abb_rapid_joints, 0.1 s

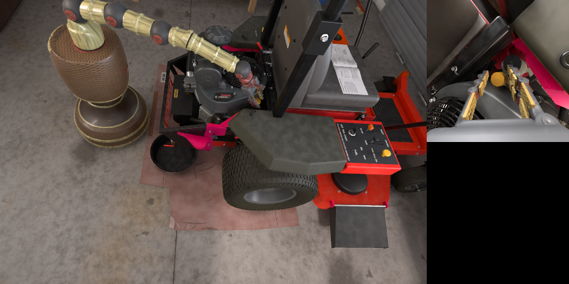R joints 19 81 3 20 17 47 -171, 993 -270 664, 52 4 -85, -50 -79 -35, 48. Torso joints 18. Camera 612 -1182 1727, 10 51 -86, 99 -1 11
MoveAbsJ [19.1,80.9,3.2,19.8,16.9,47.4,-170.7], vmax, fine, tool0;
g_MoveTo 48.0;
Set_torso [18.3];

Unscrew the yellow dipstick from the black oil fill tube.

MoveAbsJ [19.2,80.3,3.5,20.7,17.2,46.9,-164.9], vmax, fine, tool0;
